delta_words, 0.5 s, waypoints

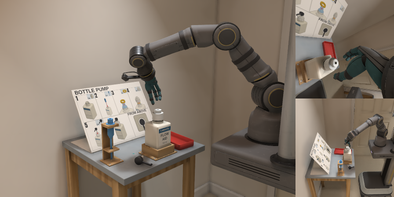R 30 221 1067, 23 97 -3, 32 -4 95, 56, tips 13 5 105, 17 74 105, 3 74 105. Base. Camera 1263, 0 20 98, 100 0 0

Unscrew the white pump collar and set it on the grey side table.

R right 15 down 29 away 19 tipaway 8 cw 55 tipleft 11 open 1t500500500i500500500m500500500 B500500500
